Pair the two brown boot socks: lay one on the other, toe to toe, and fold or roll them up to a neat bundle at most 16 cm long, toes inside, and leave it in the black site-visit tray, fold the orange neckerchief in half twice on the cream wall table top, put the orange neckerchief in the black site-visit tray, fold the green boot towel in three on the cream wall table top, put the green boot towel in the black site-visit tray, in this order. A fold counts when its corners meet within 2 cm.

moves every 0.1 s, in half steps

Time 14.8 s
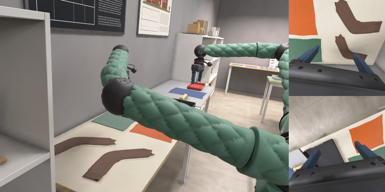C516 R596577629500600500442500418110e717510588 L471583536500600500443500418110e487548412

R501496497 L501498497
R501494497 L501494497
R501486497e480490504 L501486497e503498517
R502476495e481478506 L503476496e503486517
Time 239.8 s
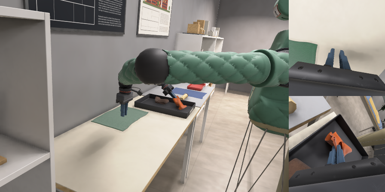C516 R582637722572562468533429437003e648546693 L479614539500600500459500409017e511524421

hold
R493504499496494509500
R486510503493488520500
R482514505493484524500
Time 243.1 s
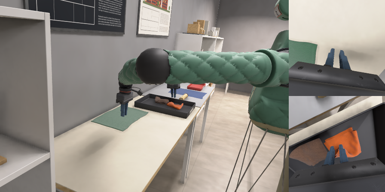C516 R576636729512599494582487444015e686537702 L479614539500600500459500409017e511524421

R501496497
R504498495499502503485
R510512492496510514500
R515526489494516522500e521510500 L503496496
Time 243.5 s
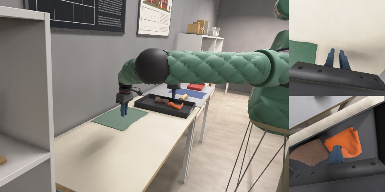C516 R577637728508599493580489441000e689537702 L479614539500600500459500409017e511524421

R516532489492518527500
R514534488491520528500
R510536485491516521500
R501534486493510516500
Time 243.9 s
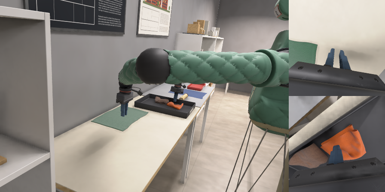C516 R580646726489599487573499431000e698539701 L480614539500600500459500409017e511524421

R490528483
R483520477499502503500
R475506471
R472498470
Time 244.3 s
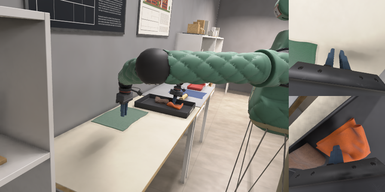C516 R576651722485598486571501430000e696542701 L479614539500600500459500409017e511524421

R472492470
R474490469
R474488469e462506498
R475488472e462506498
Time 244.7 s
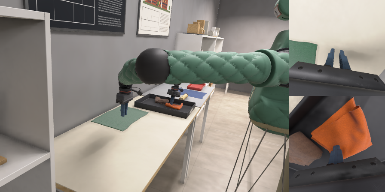C516 R570650716485598486571501430000e692542701 L479614539500600500459500409017e511524421

R486492483e471508498
R496494493e478504498
hold
hold
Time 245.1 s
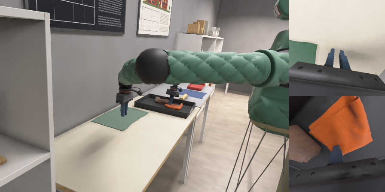C516 R567649714485598486571501430000e690541701 L479614539500600500459500409017e511524421

hold
hold
R502496499
hold
R502496499
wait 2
R501492497502502499540
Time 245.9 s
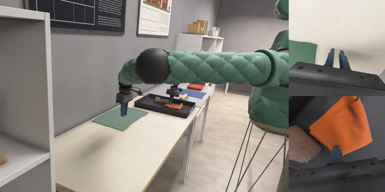C516 R568649714485598486571501430000e690542701 L479614539500600500459500409017e511524421

R501472497507506492540
R502448495513514486540
R499428482515522482535
R502420467516528480500
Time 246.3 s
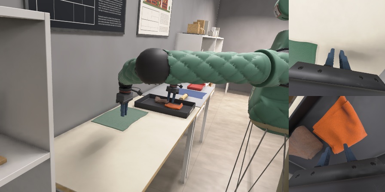C516 R568640713493600494564500423045e690538702 L479614539500600500459500409017e511524421

R503430443510534485500
R506440424505538493500e482484501
R508452415503538496500
R508452411502538499500
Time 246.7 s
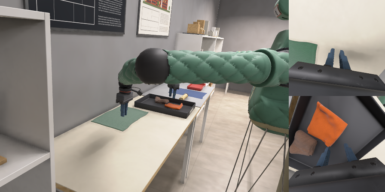C516 R568627698500600501541501409045e690533702 L479614539500600500459500409017e511524421

R508458411499536498500
R506458416497536499500
R505462426498532501500
R503468439500524500500e479496500
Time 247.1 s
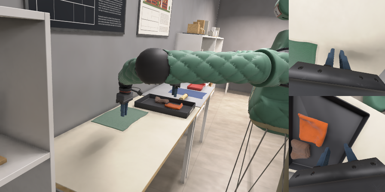C516 R569619681500600501515501401045e691532702 L479614539500600500459500409017e511524421

R503482464500514500500e479496500
hold
hold
hold
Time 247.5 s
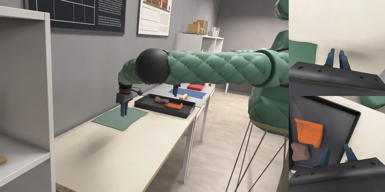C516 R570617677500600501509501400045e691531702 L479614539500600500459500409017e511524421

B500498501
B502494503
B504487506
B507479510
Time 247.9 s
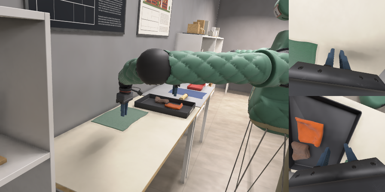C516 R568616678500600501510501401045e689531705 L479614540500600500460500408017e512524422

B509473513
B511466516
B513461519
B515456521
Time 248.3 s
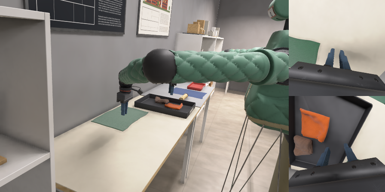C516 R561617688500600500515500401045e681531720 L479614545500600500464500407017e518524429

B516452523
B518448525
B519447526
B520443527
